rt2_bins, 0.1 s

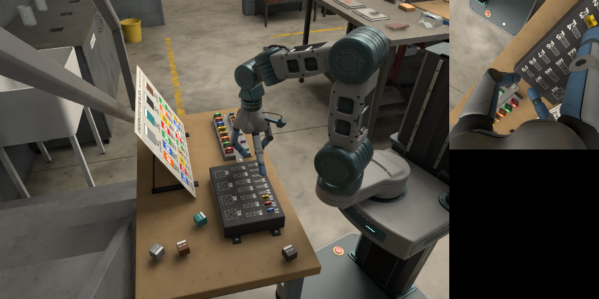R 339 -264 95, 0 1 -100, 96 -27 0, 26, tips 0 -23 158, 124 0 138, 0 22 157, -124 0 138. Base. Camera 760 437 745, -33 -71 -62, -89 46 -5

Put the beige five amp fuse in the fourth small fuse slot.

0 123 110 128 128 128 128 214 128 128 128 128 128 128 128 128 128 128 128 128 128 128 128
